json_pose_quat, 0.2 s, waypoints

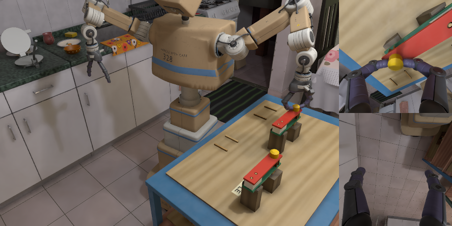R 370 -312 1016, 0 0 -100, 0 100 0, 126, tips 0 -74 146, 0 74 147. L 84 590 956, -1 1 -100, 71 -70 -1, 24, tips 0 21 130, 0 -20 131. Base. Camera 1193 785 1630, -66 -52 -55, -59 81 -6
{"right": {"position": [0.370, -0.312, 1.016], "rotation": [0.001, -0.001, -1.000, 0.000], "gripper": 0.126, "thumb": [0.000, -0.074, 0.146], "index": [0.000, 0.074, 0.147]}, "left": {"position": [0.084, 0.590, 0.956], "rotation": [0.005, -0.922, -0.388, 0.002], "gripper": 0.024, "thumb": [0.000, 0.021, 0.130], "index": [0.000, -0.020, 0.131]}, "base": [0.000, 0.000, 0.000]}

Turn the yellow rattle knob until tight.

{"left": {"position": [0.085, 0.591, 0.956], "rotation": [0.001, -0.936, -0.351, 0.002], "gripper": 0.008, "thumb": [0.000, 0.002, 0.119], "index": [0.000, 0.009, 0.112]}}
